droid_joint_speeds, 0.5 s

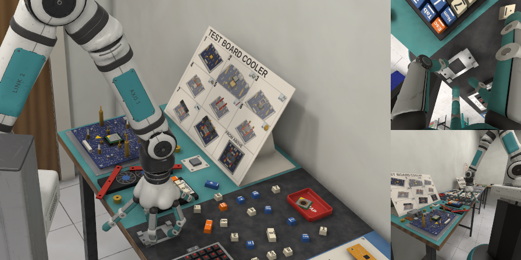R joints 67 20 137 0 23 82, 197 -321 36, 0 0 -100, -86 -51 0, 57, tips 0 -36 146, 112 -37 130, 21 30 147, -22 30 147, -112 -37 130. Torso joints 708. Base. Camera -953 -409 1085, 83 1 -56, 3 -100 4

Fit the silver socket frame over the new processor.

[-0.01, 0.13, -0.03, -0.02, -0.10, -0.01, 0.64, 0.000, 0.000, 0.000, 0.000, 0.000, 0.000, 0.000, 0.000, 0.000, 0.000, 0.000, 0.000, 0.000, 0.000, 0.000, 0.000, 0.000, 0.000, 0.000]
